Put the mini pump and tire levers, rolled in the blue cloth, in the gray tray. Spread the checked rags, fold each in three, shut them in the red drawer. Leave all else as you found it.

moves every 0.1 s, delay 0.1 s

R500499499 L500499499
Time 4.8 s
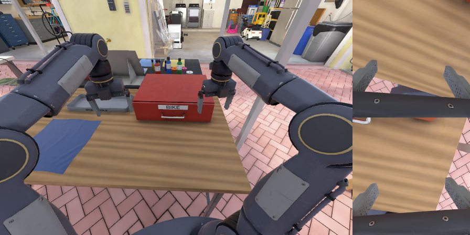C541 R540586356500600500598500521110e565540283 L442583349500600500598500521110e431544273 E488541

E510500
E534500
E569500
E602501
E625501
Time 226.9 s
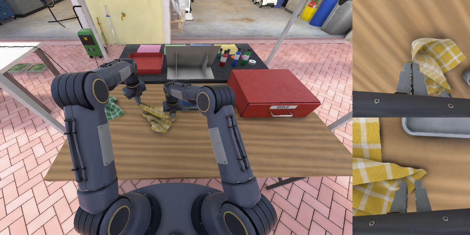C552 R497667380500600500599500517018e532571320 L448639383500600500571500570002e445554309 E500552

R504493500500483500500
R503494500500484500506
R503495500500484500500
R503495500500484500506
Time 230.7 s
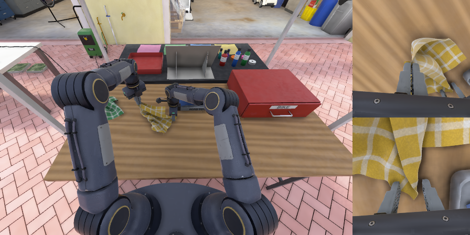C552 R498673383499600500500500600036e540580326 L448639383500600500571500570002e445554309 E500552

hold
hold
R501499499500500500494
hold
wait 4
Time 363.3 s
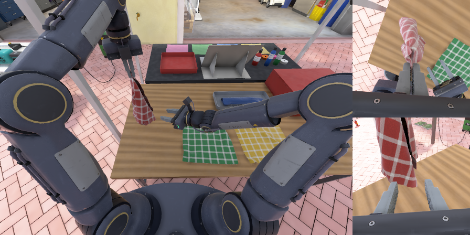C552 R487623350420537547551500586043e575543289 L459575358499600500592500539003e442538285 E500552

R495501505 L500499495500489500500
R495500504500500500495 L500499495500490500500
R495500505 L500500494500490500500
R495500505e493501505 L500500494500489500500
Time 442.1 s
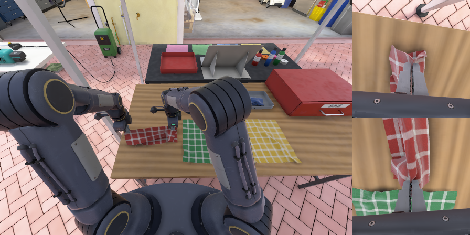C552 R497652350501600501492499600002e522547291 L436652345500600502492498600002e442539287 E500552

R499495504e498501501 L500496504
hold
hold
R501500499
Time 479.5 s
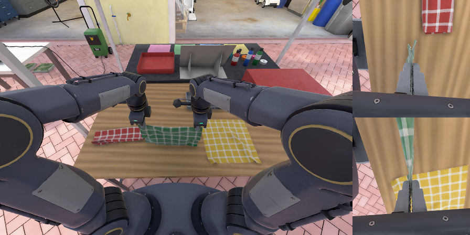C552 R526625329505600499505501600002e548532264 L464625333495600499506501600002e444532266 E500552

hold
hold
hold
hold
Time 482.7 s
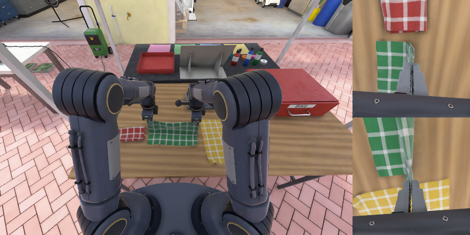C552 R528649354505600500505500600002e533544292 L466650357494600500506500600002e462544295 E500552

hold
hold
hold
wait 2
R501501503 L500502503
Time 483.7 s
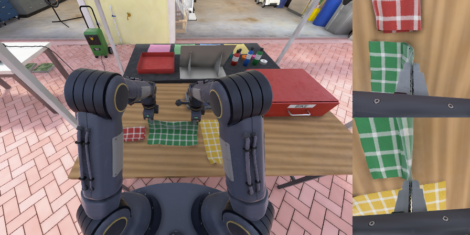C552 R528652357505600500505500600002e532546295 L466652361494600500506500600002e463546298 E500552

R500505492 L500506492
R499505486 L500504486
R499505483 L499504484
R499505483 L499505483
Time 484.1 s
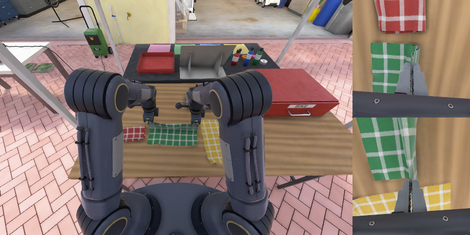C552 R528655354505600500505499600002e532546295 L466655358494600500506500600002e463546298 E500552

R500506484e497498495 L499506484500499499500
R499507485e497499496 L500507485
R499507487500500501500e499499498 L500507486500500499500
R500508488e500500499 L500508487
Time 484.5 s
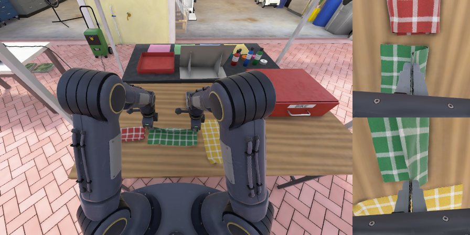C552 R528658348505600500505499600002e531544292 L466658352495600500505500600002e462544296 E500552

R500509488500500501500 L500509488500500499500
R500509488500500501500 L500510488
R500509488 L499509488500500499500
R500510489500500501500 L499510489500500499500
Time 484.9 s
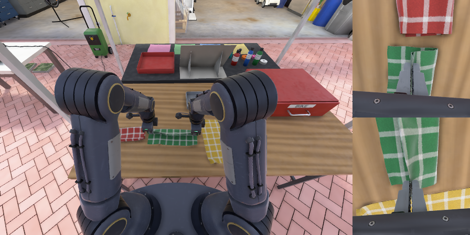C552 R528661344504600500505500600002e531544292 L466662347496600500505500600002e462544296 E500552

R499511489500500502500 L499510490500500499500
R500511490 L500511490500500499500
R500511490500500501500 L500511490500500498500
R500511490500500501500 L499511490
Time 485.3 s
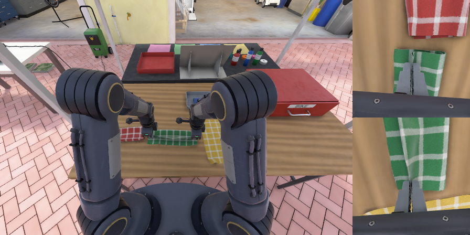C552 R527666340502600500505500600002e532544293 L466666343498600500505500600002e461544296 E500552

R499511491 L499511490500500499500
R500509493500500501500 L500509493
R500507495500500501500 L500507495500500499500
R500503497
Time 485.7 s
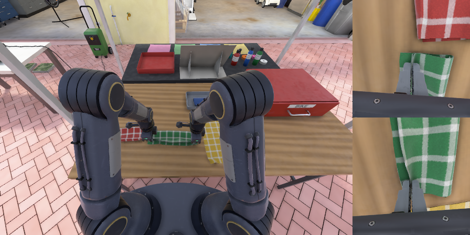C552 R527670337500600500505500600002e532545294 L465671340499600500505500600002e461545298 E500552

hold
hold
hold
R501500498500500500508 L500500497500500500510
R501501496500500500521 L499501495500500500522
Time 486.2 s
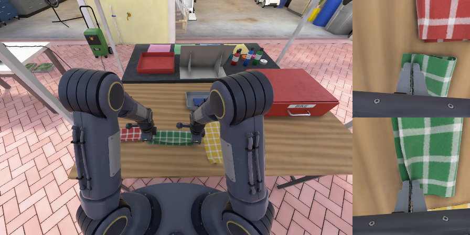C552 R527671336500600500505500600003e532546295 L465671340500600500505500600002e460546299 E500552

R501502493 L499501493
R501501490 L498501491
R500499488 L499499488
R500499487 L499499486
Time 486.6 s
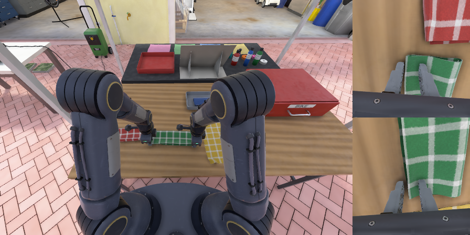C552 R527672334500600500505500600024e532545294 L465672337500600500505500600024e460545298 E500552

R500498489 L500498489
R500497492500500500504 L500497492500501500503
R500492496 L500492496
R500488498500500500506 L500488498500500500503
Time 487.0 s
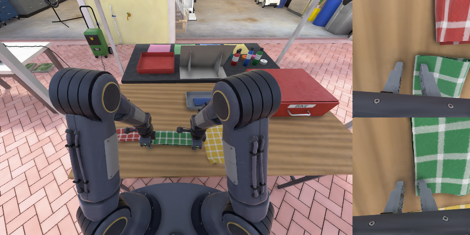C552 R527671330500600500505500600024e533544292 L464671333500600500506500600027e459544296 E500552

R500483499e502492487 L500483499
R500480499500500500509e503491485 L500480500500500500508
R500477502e505491485 L500477502
R500476504500500500503e507492487 L501476504500500501504
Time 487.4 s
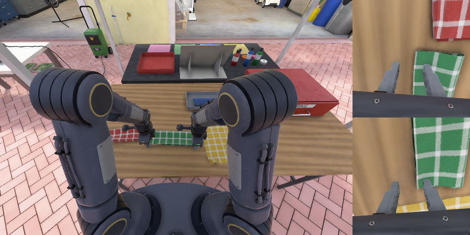C552 R527664329500600500505500600039e534541287 L464664333500600500506500600038e458541291 E500552

R500480505e506494490 L501479505
R501485505e504497493 L500485505
R501492503e502499497 L500492503
Re500500499
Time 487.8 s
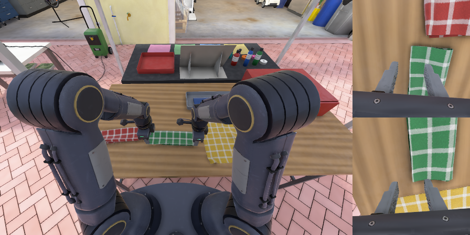C552 R527656332500600500505500600042e536538282 L464656335500600500506500600042e456538286 E500552

hold
hold
hold
B500494500
B500484500
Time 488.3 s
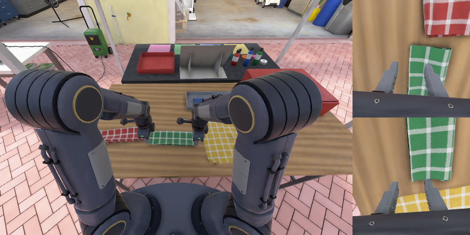C552 R527656332500600500505500600042e536538282 L465656335500600500506500600042e456538285 E500552

B500472500
B500461500
B500452501
B500443501
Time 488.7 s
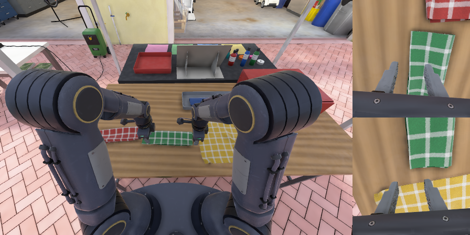C552 R528656332500600500505500600042e537538282 L465656335500600500506500600042e457538285 E500552

B500437501
B500432500
B500431500
B500431500
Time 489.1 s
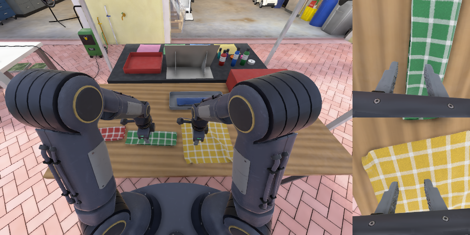C552 R527656332500600500505500600042e537538282 L465656335500600500506500600042e456538285 E500552

B500431501
B500437501
B499443501
B499452500
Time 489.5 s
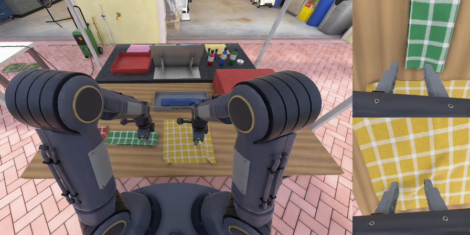C552 R527656332500600500505500600042e536538282 L464656335499600500506500600042e456538285 E500552

R498499499500500500500 B500462500
B500472500
B500483500
hold
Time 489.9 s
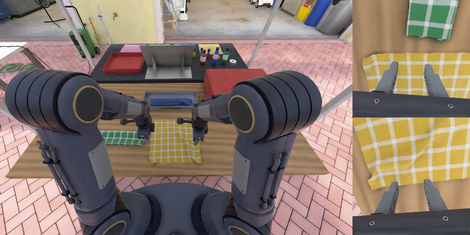C552 R527656332500600500505500600042e536538282 L464656335499600500506500600042e455538285 E500552

hold
hold
hold
hold
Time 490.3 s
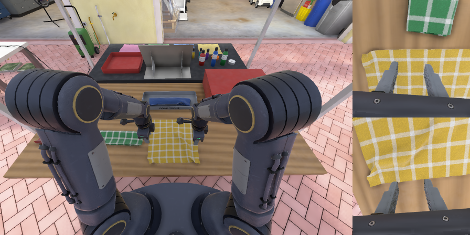C552 R527656332500600500505500600042e537538282 L465656335500600500506500600042e456538285 E500552

R501505497 L502505496
R500512495500499500500 L504512492500499500500
R500519493500498500500 L505518488500498500500
R501521493500498500500 L506521488
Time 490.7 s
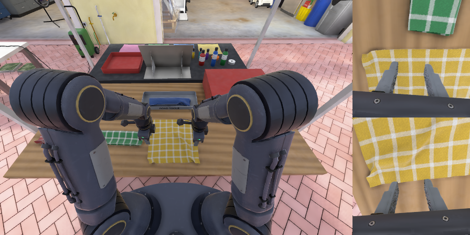C552 R527658331500600500505500600042e536539283 L465659334499600500505500600042e457538286 E500552

R501522494500498500500 L505522490500498500500
R500520496 L503520494
R500518498 L501518497
R500515499 L501515498
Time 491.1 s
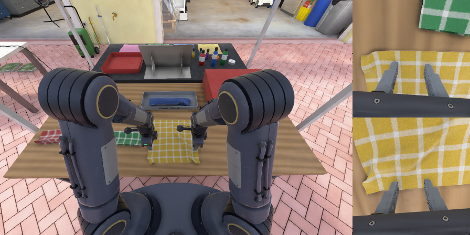C552 R527667329500600500502500600042e534542289 L467667330499600500503500600042e461541291 E500552

R500512499 L500511499
R500508499 L500507499
hold
R500500499 L500501499
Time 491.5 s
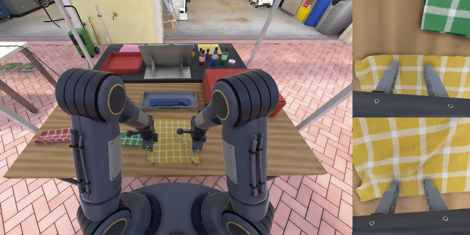C552 R527673329500600500502500600042e533545293 L467673330499600500503500600042e462544295 E500552

hold
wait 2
R500501499 L500501499
R500502499 L500502499
R500503499 L500503499
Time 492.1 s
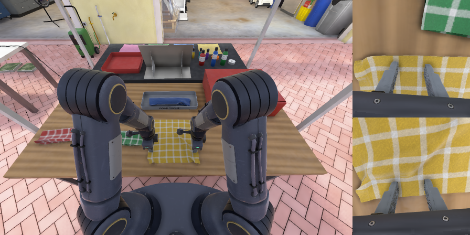C552 R527673329500600500502500600042e533545294 L467673330499600500503500600042e463544296 E500552

R500503499 L500503499
hold
hold
hold
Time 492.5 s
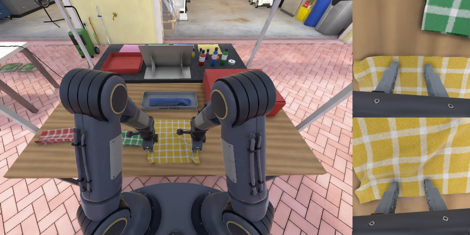C552 R527674329500600500502500600041e532545294 L467674331499600500503500600042e463545297 E500552

R500503499500500500495 L500503499500499499494
hold
L500503499500500500494
R501502499
R501502499500500500495 L500502499500500500495
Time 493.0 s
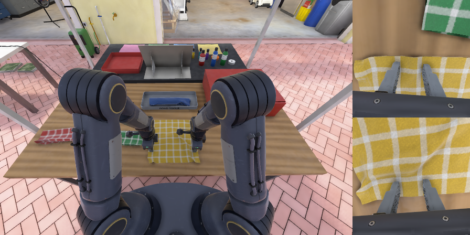C552 R527674329500600500502500600037e532545294 L467674331500600500502500600037e462544297 E500552

hold
R500502499500500500496 L500502499500500500496
hold
R500503499500500500495 L500503499500500500495
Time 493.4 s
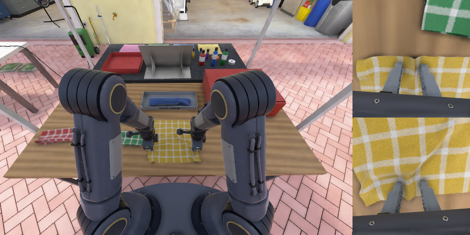C552 R527673329500600500502500600029e532545294 L467673331500600500502500600029e463544297 E500552

hold
R500503499500500500495 L500503499500500500496
R500502499
R500502499500500501496 L500502499500500500495
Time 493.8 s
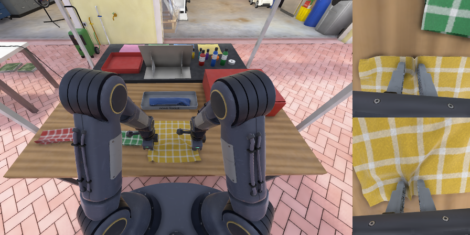C552 R527674330500600500502500600020e532545294 L467674331500600500502500600020e463545297 E500552

R500503499
R501503499500500500495 L500503499500500500496
hold
R500502498500500500497 L500502498500500500496
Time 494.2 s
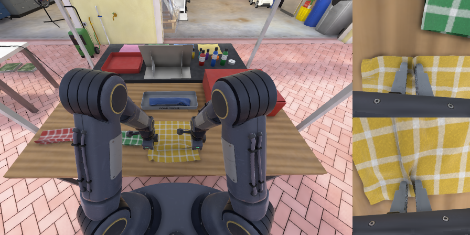C552 R527673330500600500502500600011e533545294 L467674331500600500502500600012e463545297 E500552

hold
R500503499500500500497 L500503498500500500497
hold
hold
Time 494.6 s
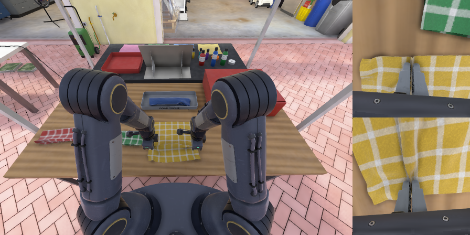C552 R527673329500600500502500600003e533545294 L467674331500600500502500600003e463544296 E500552

hold
hold
R501502500
L500502498
hold
R500503499 L500503498
hold
hold
hold
R500502499
hold
R500503499
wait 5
R500502499
hold
R500503499
hold
hold
hold
hold
L500502498
hold
R500502499 L500503498
hold
R500503499
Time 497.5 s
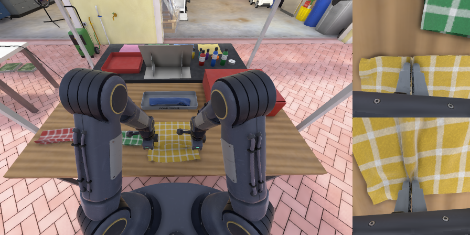C552 R527673329500600500502500600003e533545294 L467673331500600500502500600003e463544296 E500552

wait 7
R500502499
hold
R500503499
hold
hold
hold
hold
hold
hold
R500502499
hold
R500503499
L500502498
hold
L500503498
hold
hold
hold
hold
R500502499
hold
hold
R501500499 L499501498
R501498499 L498499498
R502493500 L498494499
R501489500501500501500 L498489500
R501485501 L499485501
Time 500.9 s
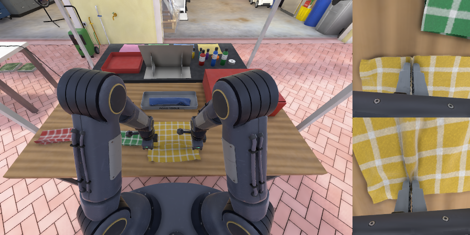C552 R528672329500600499502501600003e533544293 L467673330500600500502500600003e462544295 E500552

R501483501 L499483501
R500479503500500499500 L499479502
R500478503 L500477503500500501500
R500474504500500498500 L500474504
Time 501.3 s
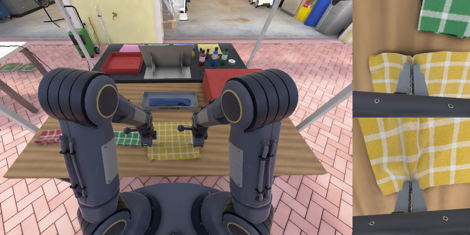C552 R528667330499600500502500600003e536541288 L466667331500600500502500600003e460540290 E500552

R501471504 L500471504
R500470504 L500470504500500501500
R500470503500500499500e504493482 L501470503500500502500
R500471502500500498500e503493482 L500471502
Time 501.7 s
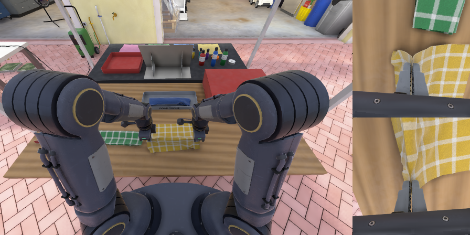C552 R528654332501600500502500600003e539537281 L466654333499600500502500600003e458537282 E500552

R499472500e506494484 L500472500
R500472498e510493484 L500472499500500501500
R501472497500500499500 L500472497
R500473496 L500473495
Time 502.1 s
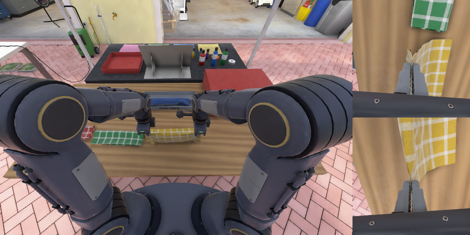C552 R528642333503600500502500600003e542534273 L466642334497600500502500600003e454534275 E500552

R500473495 L500473495500500501500
R500473494 L500473494
R500474493500500499500 L500474493
R500479493 L500479493
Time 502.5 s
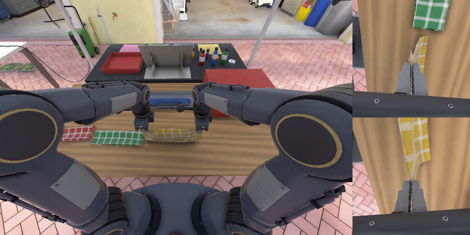C552 R528631331504600500502499600003e547532267 L466631332496600500502500600003e449532268 E500552

R500486495 L500485495
R500493497 L500492497
L500497499500500501500
hold
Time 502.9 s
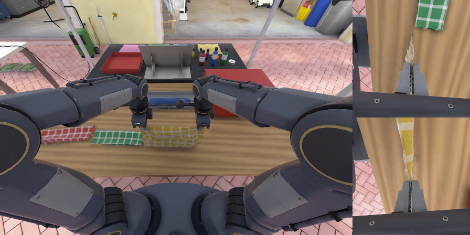C552 R528625329505600501502499600003e550531263 L466625330496600500502500600003e445532264 E500552

hold
hold
hold
hold
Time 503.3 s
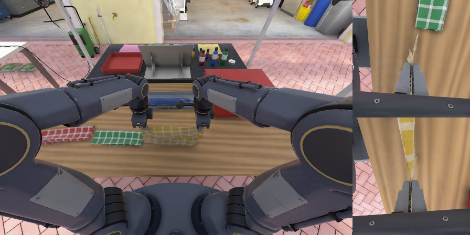C552 R528625329505600500502499600003e550531263 L466625330495600500502500600003e445532264 E500552

hold
hold
hold
hold
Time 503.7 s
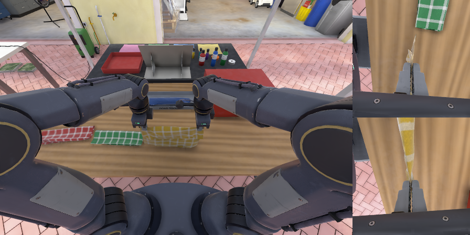C552 R528625329505600500502500600003e550531263 L466625330495600500502500600003e445532264 E500552

hold
hold
hold
hold
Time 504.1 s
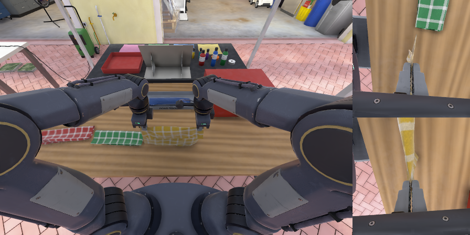C552 R528625329505600500502500600003e550531263 L466625330495600500502500600003e445532264 E500552

hold
hold
hold
hold
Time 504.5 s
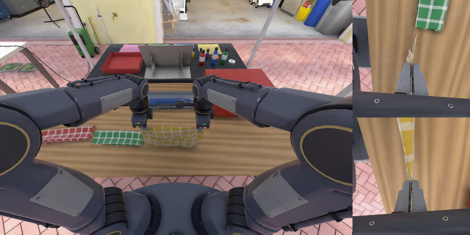C552 R528625329505600500502500600003e550531263 L466625330495600500502500600003e445532264 E500552

hold
hold
R500503500 L501504500
R500507501 L501508501
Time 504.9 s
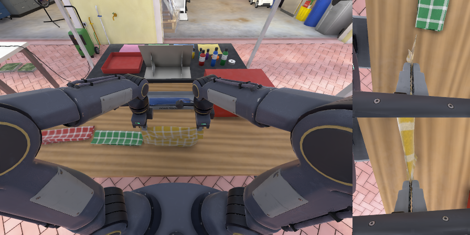C552 R528625329505600500502500600003e550531263 L466625330495600500502500600003e445532264 E500552

R501511503 L501511503
R501513506 L501512506
R501512509499500499500 L500512510
R500511512 L500511513
